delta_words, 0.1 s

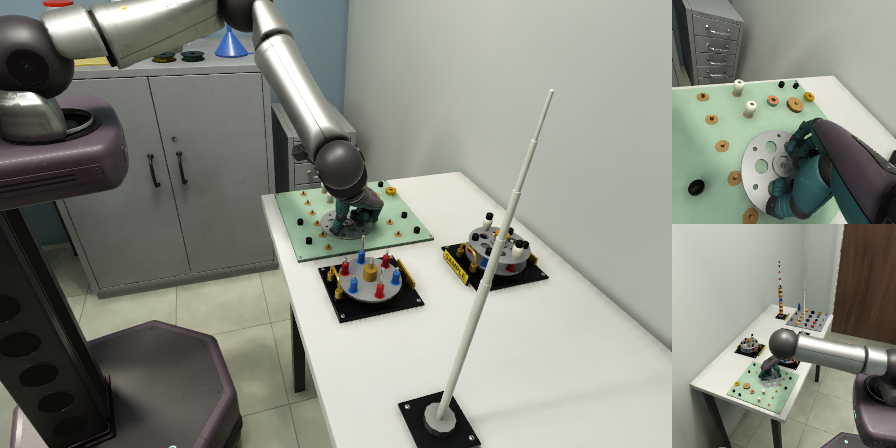R 43 489 697, -15 98 10, 60 1 80, 23, tips 17 20 106, 17 71 107, 6 43 74, -10 40 66, -22 39 59. Base. Camera 486, 2 57 82, 100 -4 0

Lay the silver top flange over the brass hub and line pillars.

R down 3 tipaway 0 close 15t499503500i500496499m500500497r500500498l501500498 B500500500
